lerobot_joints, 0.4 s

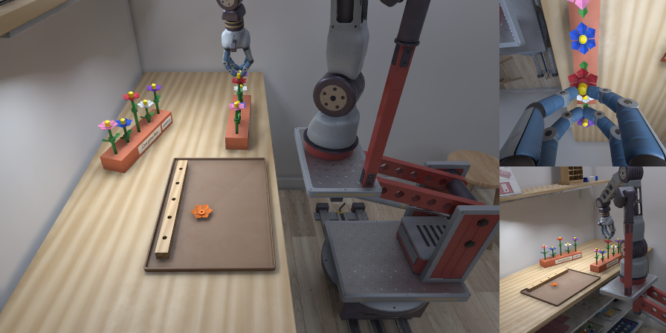R joints 28 0 128 -14 52 -17, 599 -214 215, -8 -17 -98, 100 -6 -7, 11, tips 18 -14 146, 18 13 146, -18 7 146, -18 -6 146. Torso joints 358. Base. Camera 576 927 658, -1 -80 -60, -100 1 1
{"j1.pos": 28.3, "j2.pos": -0.1, "j3.pos": 128.0, "j4.pos": -13.7, "j5.pos": 52.0, "j6.pos": -16.8, "grip.pos": 9, "thumb_x.pos": 18.0, "thumb_y.pos": -13.8, "thumb_z.pos": 146.5, "index_x.pos": 18.4, "index_y.pos": 13.1, "index_z.pos": 146.4, "middle_x.pos": -18.4, "middle_y.pos": 6.6, "middle_z.pos": 146.0, "ring_x.pos": -18.4, "ring_y.pos": -6.0, "ring_z.pos": 146.4, "t1.pos": 357.5, "forward.pos": 0.0, "left.pos": 0.0, "turn_left.pos": 0.0}

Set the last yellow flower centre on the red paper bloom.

{"j1.pos": 28.3, "j2.pos": 0.7, "j3.pos": 128.8, "j4.pos": -14.0, "j5.pos": 50.5, "j6.pos": -16.3, "grip.pos": 0, "thumb_x.pos": 18.0, "thumb_y.pos": -9.9, "thumb_z.pos": 145.2, "index_x.pos": 18.4, "index_y.pos": 7.9, "index_z.pos": 144.5, "middle_x.pos": -18.4, "middle_y.pos": 3.0, "middle_z.pos": 144.3, "ring_x.pos": -18.4, "ring_y.pos": -1.5, "ring_z.pos": 144.4, "t1.pos": 357.5, "forward.pos": 0.0, "left.pos": 0.1, "turn_left.pos": 0.0}
